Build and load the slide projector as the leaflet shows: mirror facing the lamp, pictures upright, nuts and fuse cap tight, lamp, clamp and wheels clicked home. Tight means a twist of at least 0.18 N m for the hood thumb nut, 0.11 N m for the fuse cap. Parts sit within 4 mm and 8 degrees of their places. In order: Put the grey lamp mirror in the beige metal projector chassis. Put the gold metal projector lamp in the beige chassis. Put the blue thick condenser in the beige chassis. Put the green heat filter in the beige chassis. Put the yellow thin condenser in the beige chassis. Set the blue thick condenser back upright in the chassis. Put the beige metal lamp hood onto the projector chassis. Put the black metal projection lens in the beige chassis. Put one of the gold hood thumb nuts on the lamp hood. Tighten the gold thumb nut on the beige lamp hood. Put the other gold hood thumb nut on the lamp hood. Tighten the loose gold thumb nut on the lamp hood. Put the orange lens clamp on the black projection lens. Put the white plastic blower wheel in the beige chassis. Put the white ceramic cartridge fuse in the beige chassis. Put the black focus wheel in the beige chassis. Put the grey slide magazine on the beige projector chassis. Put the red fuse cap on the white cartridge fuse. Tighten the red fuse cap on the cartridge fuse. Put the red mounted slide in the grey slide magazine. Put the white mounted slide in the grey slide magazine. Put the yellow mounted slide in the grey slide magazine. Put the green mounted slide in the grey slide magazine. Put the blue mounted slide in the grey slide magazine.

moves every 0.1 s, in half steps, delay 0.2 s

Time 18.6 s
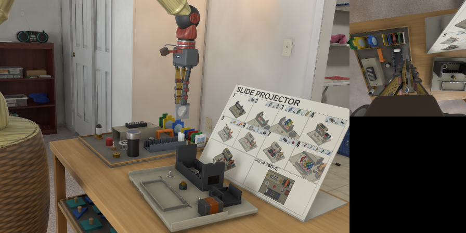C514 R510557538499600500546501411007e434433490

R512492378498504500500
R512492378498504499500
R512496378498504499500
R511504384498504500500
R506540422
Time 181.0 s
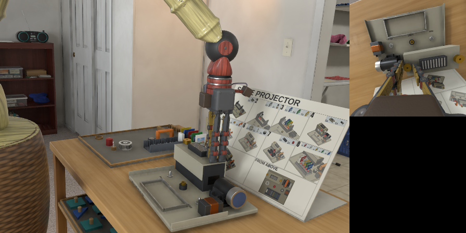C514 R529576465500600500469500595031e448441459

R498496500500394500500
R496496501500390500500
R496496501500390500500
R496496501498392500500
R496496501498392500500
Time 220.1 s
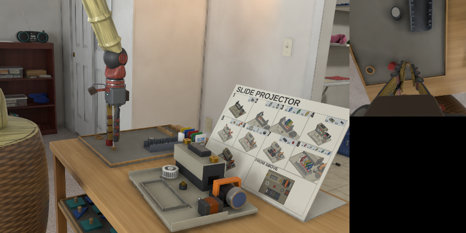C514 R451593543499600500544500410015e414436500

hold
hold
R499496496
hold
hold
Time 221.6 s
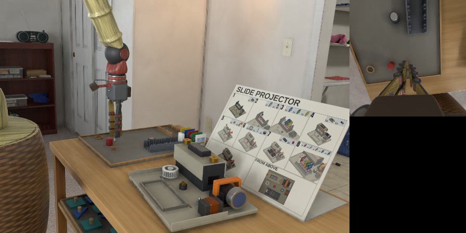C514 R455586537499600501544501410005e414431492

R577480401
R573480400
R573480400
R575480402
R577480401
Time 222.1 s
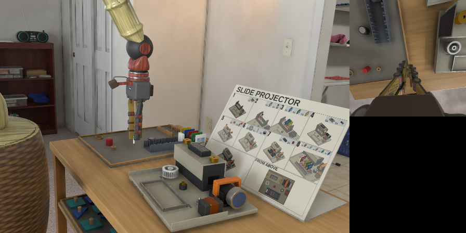C514 R476581511498600501543502410005e421429478

R575480402498502499500
R575480402
R573480400
R575480402
R570488407
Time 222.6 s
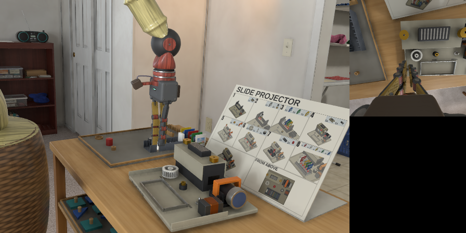C514 R496576484498600501542502409005e430430466

R555518427
R536550452
R515564478
R503554493
R498530500499500496500
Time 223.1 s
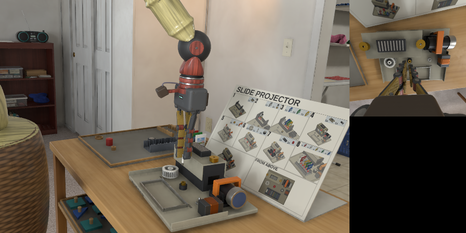C514 R511581465498600500542501409005e441437459

hold
hold
hold
hold
hold
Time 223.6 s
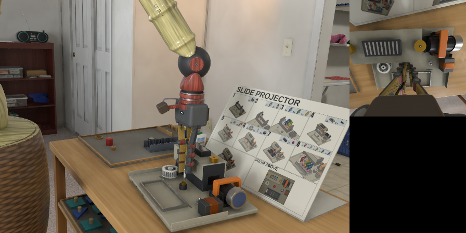C514 R511587465499600500542500409005e443439459

R497498503
hold
hold
R496496501
hold
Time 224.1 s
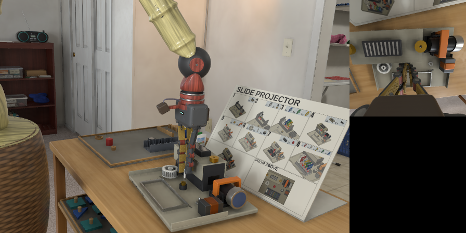C514 R512587465499600500542500409005e443439460

hold
R496498499
R494500499
R494504499
R496506501
R498508500
R498508500
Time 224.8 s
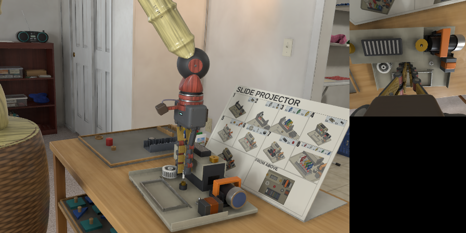C514 R511588465499600500542500409005e443440460

R496508501
R496508501
R498506500
R498508499
R496508499
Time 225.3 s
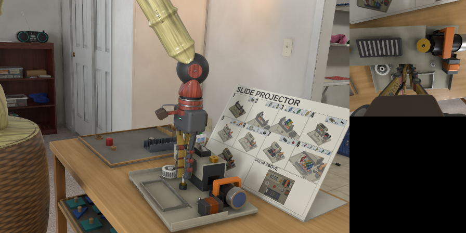C514 R511591465499600500542500409005e445441460

R496508501
R496508501
R496506501
R498496500
hold
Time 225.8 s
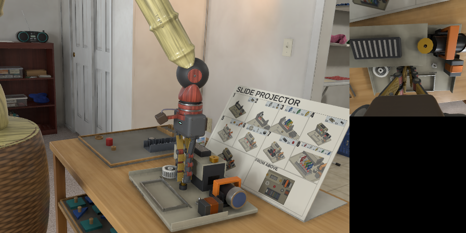C514 R511594465499600500542500409005e446443460

hold
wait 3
R496496499500500500510
R496496499500500500507
hold
hold
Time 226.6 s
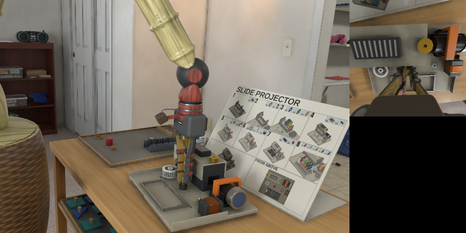C514 R511594465499600500542500409005e446443460

hold
hold
R498494500
R498472500
R498450500
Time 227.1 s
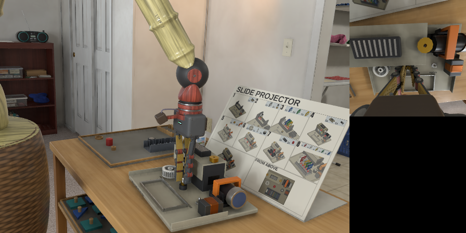C514 R511594465499600500542500409013e446443460

R498436500
R497436503500500500523
R495434514
R489438531
R479456567
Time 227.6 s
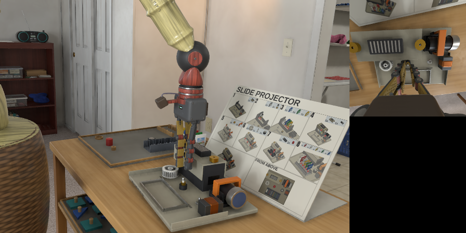C514 R510580465499600500542500409013e438434460

R468480600
R466496615
R464504617
R464508616
R463508614
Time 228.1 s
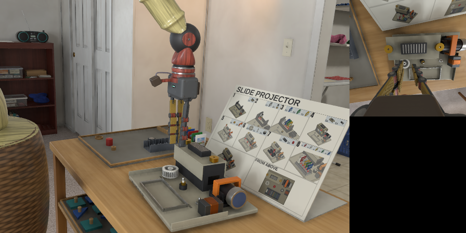C514 R504573488499600499542499409034e432431471

R465506613
R465506613
R466506615
R466506615
R466508615
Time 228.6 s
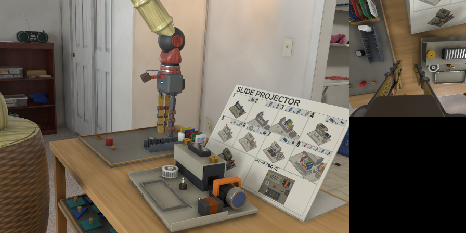C514 R495576520499600499542499409036e429434486

R465510613
R465516613502498501500
R466526609
R471544595
R477558575502500500500
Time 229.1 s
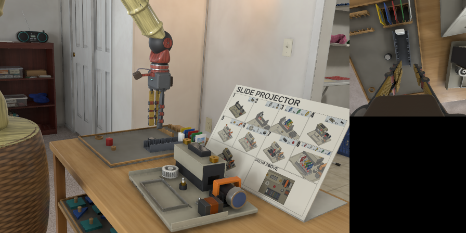C514 R486579551499600499543499410036e428441503

R486560544
R494552520
R499528502
hold
R499496496
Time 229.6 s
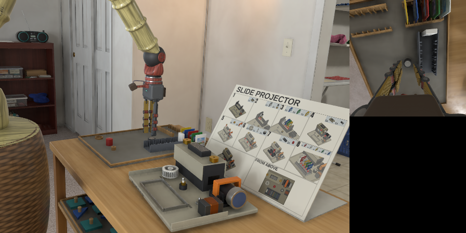C514 R482594566499600498543499410036e431451513

hold
hold
hold
R503498495
hold
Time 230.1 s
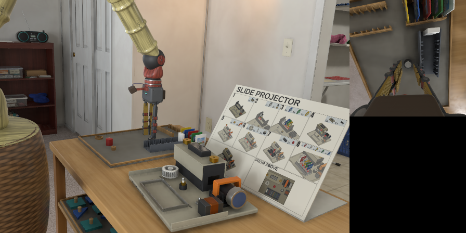C514 R482594566499600499543500410036e431450513

R501496496
hold
hold
hold
R501514498
R502530500502502500464
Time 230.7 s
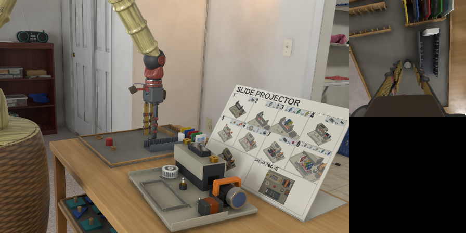C514 R482594566499600499543500410036e431450512

R502524500
hold
hold
hold
R499496496
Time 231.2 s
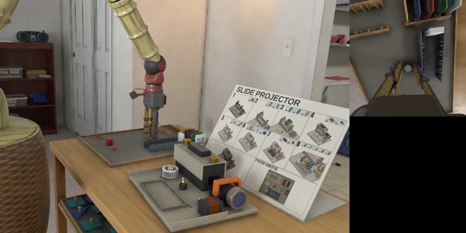C514 R483599566499600500542500409030e433453514

hold
hold
R500490498
R499460496
R501432485
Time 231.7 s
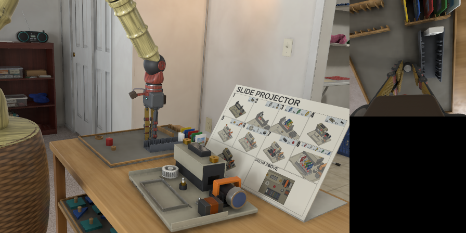C514 R482599566499600500542500409028e432453514

R506436441
R510464395
R513484372
R514492369
R515496371
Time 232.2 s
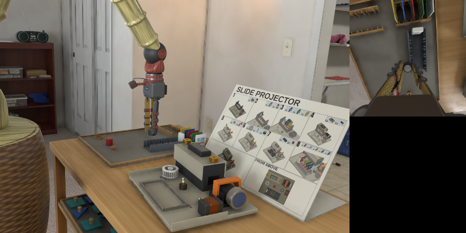C514 R484587551499600501542501409028e430441500

R515496371
R519496372
R523494371
R527494372
R534496375
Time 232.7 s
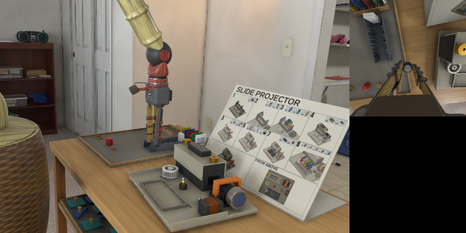C514 R489586516499600501542502409028e431435482

R541496377
R545496378
R550494381
R554494382
R557494384
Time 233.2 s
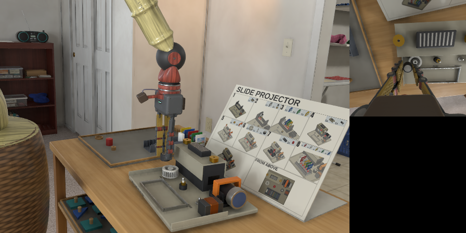C514 R499586482499600501542502409028e436435466

R559496385
R558500392
R551508402
R536522428
R522530456
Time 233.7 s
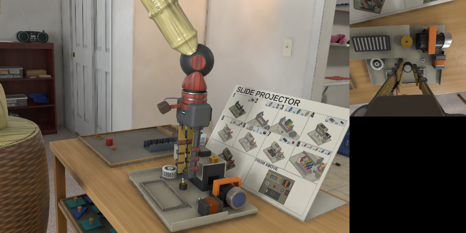C514 R514585454498600501542502409028e443439454

R510522481
hold
hold
hold
hold
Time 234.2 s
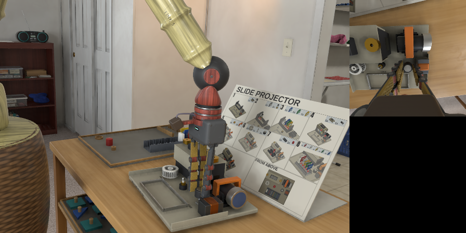C514 R519591443499600500542500409028e449444449

hold
hold
R497496503
hold
R496496501
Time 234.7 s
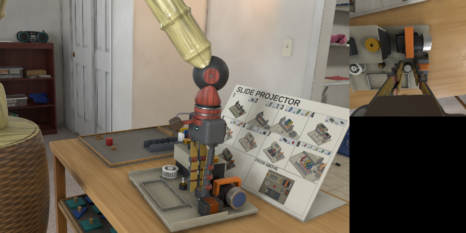C514 R520591443499600500542501409028e449444449

hold
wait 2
R494498501
R494502501
R494506501
R496506499
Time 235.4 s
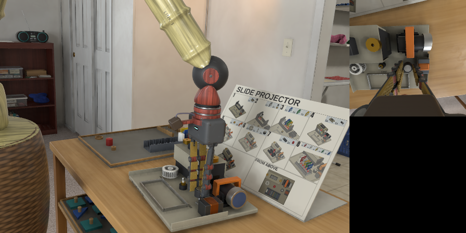C514 R519591444499600500542501409028e449444449

R498508499
R498508500
R496510499
R496508499
R496508501
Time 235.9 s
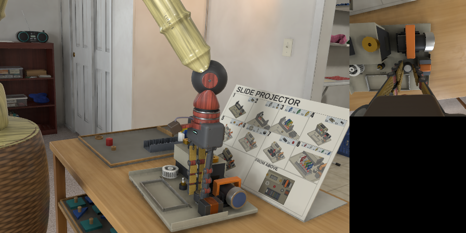C514 R519594444499600500542501409028e451446449

R496508501
R496512501
R496516501
R496520501
R496522499
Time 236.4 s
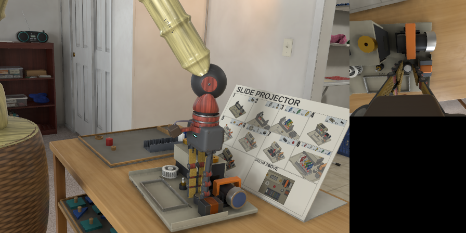C514 R519595444499600500542500409027e452447449

R498498500
hold
hold
R498496499
hold
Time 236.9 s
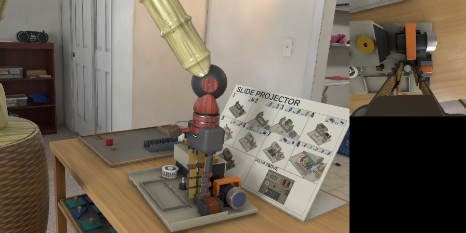C514 R519596444499600500542500409027e452447449

hold
R498496499500500498510
R496496499500500498508
hold
hold
hold
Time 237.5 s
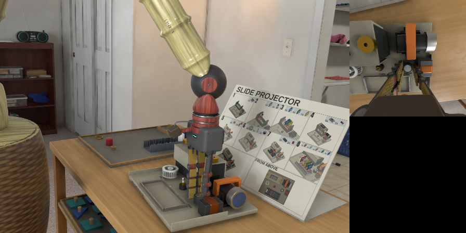C514 R519596444499600500542500409027e451447449

hold
R498490500
R498468500
R494450508498500500536
R471450536
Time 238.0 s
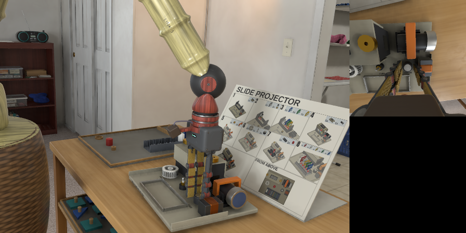C514 R519593444499600500542500409036e450445449

R448464566500498500500
R435480588
R428492595500498502500
R427496598500498502500
R429496597
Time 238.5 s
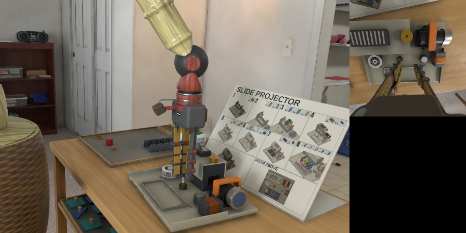C514 R506586461500600499543499410042e439436458

R436496602502498501500
R443496606
R455496612502498501500
R464496617
R479494620502498500500
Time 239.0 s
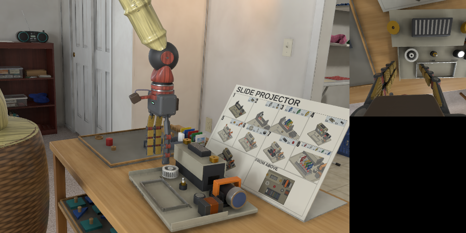C514 R490586490499600498544499410071e430433472

R490496622502496500500
R502496621
R512496620502498501500
R520496619
R523496616504498501500
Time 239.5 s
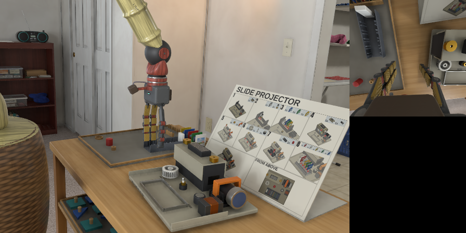C514 R488585519500600498546498411071e429435485

R523496612
R520498600
R516508574502498500500
R512516549
R505512521
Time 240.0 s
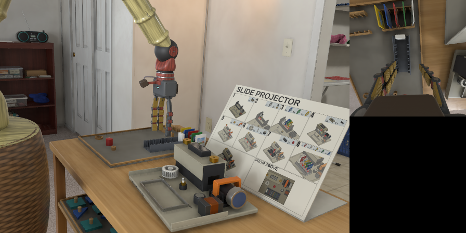C514 R494586551499600498548499412071e434445503

hold
hold
hold
hold
R502498500
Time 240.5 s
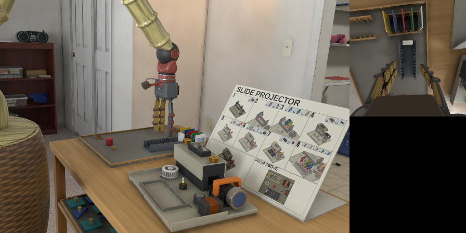C514 R494587554499600499548499412071e435447504

R501498498
hold
hold
R501500496
R503518497
R507536496502502500500
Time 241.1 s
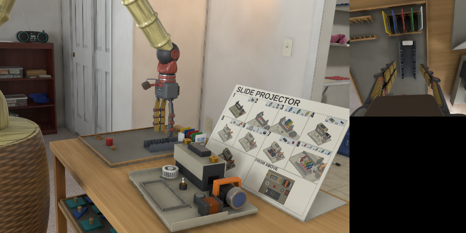C514 R495588554499600499548499412071e435447504

R505546497
R501542498502500500460
R500522498500500500460
R500502498500500500460
hold
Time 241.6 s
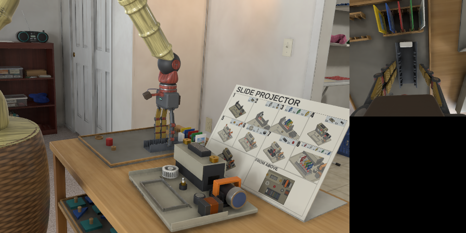C514 R496597553499600500547500412071e439453507

R499496496
R499498496500500500460
R500498498500500500460
R500498498500500500490
R500498498500500500490
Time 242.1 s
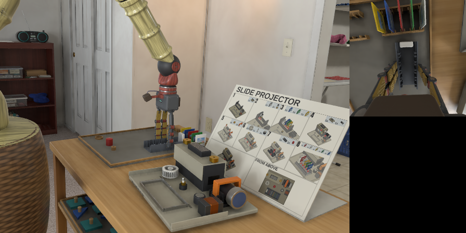C514 R496598553499600499547500412059e439453507

R500498498500500500490
R499492496
R496468482500492500500
R491442463502484500500
R482440426502472500500
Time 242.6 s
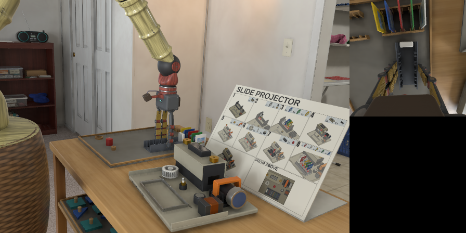C514 R496597553499600499548500412059e438452506

R475458393500460500500
R471478377498452500500
R473488377498448500500
R477496376497444503500
R484496374496442501500
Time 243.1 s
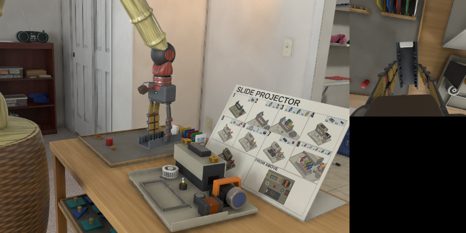C514 R491587532500600501571500430059e432439492

R492494372498440500500
R498492371498440500500
R506494371498440499500
R515496373498440499500
R524496375496444499500
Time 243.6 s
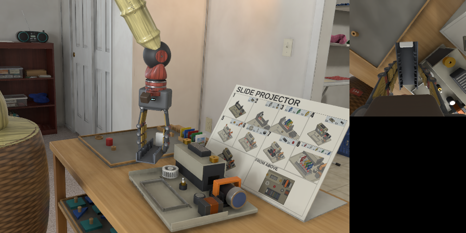C514 R487586498499600501598501478059e429433475

R530494376496448499500
R529500382498454499500
R526508393498462500500
R518522422498472499500
R509530453498482499500
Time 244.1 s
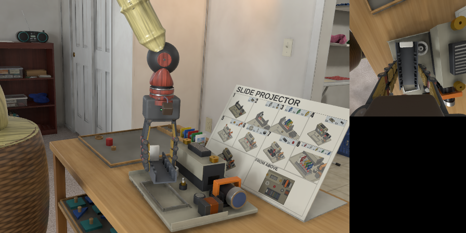C514 R494586462500600501595500532059e433433456

R504522481
hold
R498496500
hold
hold
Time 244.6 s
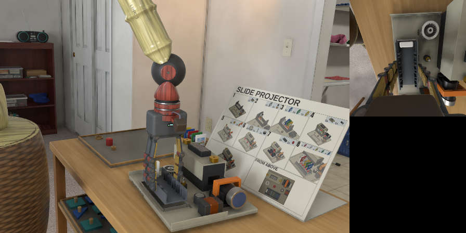C514 R496591453500600500591500542059e436436454

hold
hold
R496496501
hold
hold
